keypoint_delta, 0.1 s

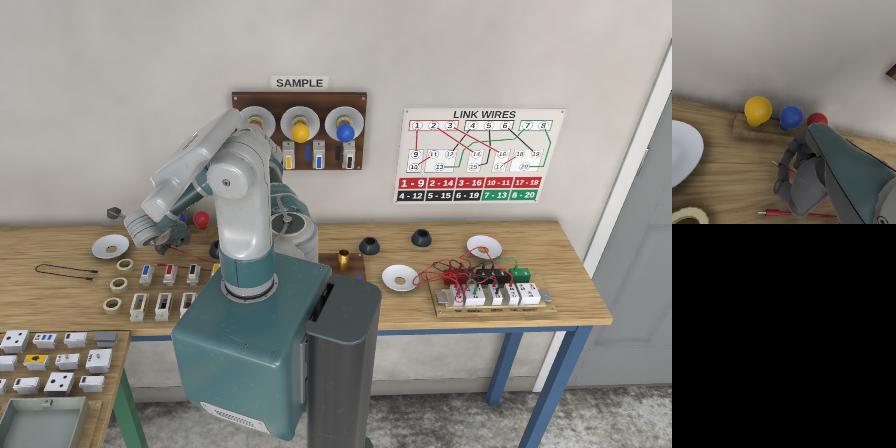R -410 1048 1184, -13 98 16, 40 -10 91, 0, tips 18 38 106, 19 53 108, 6 44 69, -10 41 62, -21 40 56. Base. Camera 1916, 2 63 78, 100 -3 0

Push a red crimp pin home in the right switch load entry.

R499495500501500500501500500t501507496i502493496m500500498r500501498l500500499 B500500500
